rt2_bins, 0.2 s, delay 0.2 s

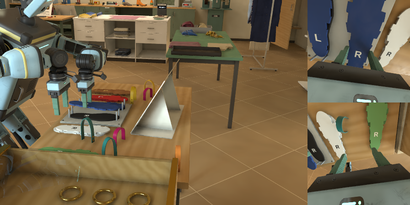R 398 -346 164, 1 1 -100, 0 -100 -1, 76. L 412 -75 86, 0 -1 -100, 0 -100 1, 58. Base. Camera 902 -1458 636, -11 93 -35, 99 12 2

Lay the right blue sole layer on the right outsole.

0 128 128 128 128 128 128 78 128 127 126 130 126 130 150 128 128 128
